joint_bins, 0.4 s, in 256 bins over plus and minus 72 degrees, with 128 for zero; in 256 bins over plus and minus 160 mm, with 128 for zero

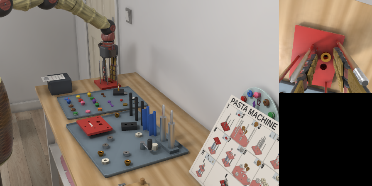R joints -12 65 15 44 0 56 98, 817 172 41, 0 0 -100, 100 7 0, 35. Torso joints 311. Base. Camera -209 -1566 745, 54 76 -37, 81 -58 -1

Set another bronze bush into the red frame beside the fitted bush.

128 118 127 133 128 134 128 69 128 128 128 128
